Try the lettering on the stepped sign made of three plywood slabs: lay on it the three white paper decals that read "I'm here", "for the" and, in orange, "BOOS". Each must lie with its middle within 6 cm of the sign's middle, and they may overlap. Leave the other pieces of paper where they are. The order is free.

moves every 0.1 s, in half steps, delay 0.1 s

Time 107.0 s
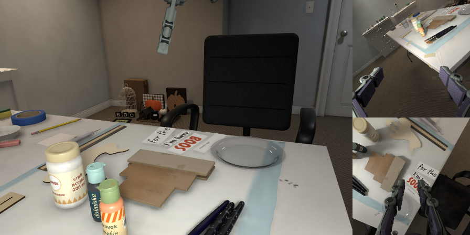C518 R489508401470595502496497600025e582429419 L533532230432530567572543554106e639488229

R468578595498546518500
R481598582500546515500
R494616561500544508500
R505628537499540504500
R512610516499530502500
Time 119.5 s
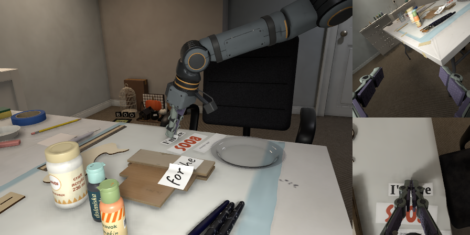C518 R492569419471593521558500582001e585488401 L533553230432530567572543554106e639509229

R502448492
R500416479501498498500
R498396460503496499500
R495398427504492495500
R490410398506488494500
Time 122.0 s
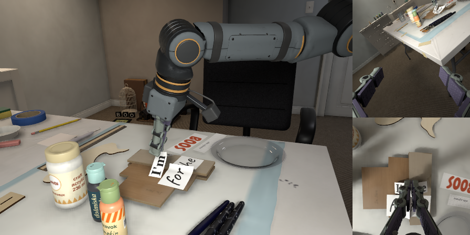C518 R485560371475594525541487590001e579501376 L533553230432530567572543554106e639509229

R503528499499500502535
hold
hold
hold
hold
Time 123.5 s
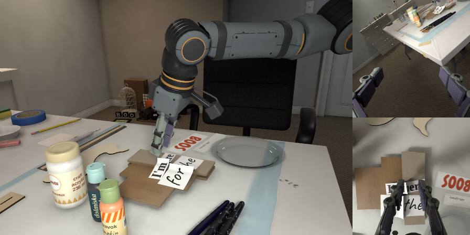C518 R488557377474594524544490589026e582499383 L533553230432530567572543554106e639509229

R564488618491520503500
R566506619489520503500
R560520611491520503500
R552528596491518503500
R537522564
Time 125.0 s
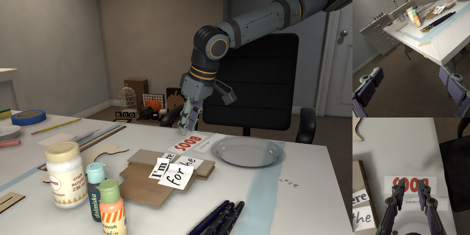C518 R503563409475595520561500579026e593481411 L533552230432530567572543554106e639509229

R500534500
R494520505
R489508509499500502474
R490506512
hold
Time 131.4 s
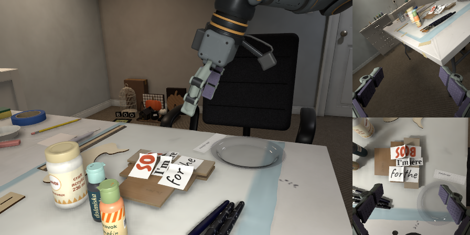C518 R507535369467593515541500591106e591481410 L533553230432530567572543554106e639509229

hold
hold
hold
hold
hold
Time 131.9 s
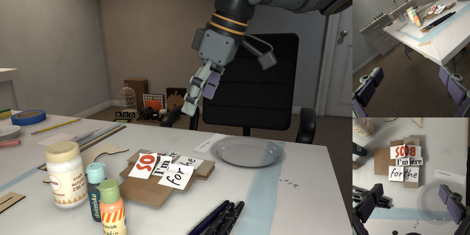C518 R507535370467593515541500591106e591481410 L533553230432530567572543554106e639509229

hold
hold
hold
hold
hold
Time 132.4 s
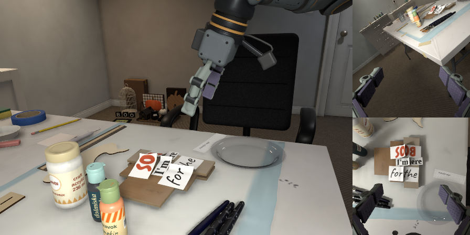C518 R507535370467593515541500591106e591481410 L533553230432530567572543554106e639509229

done
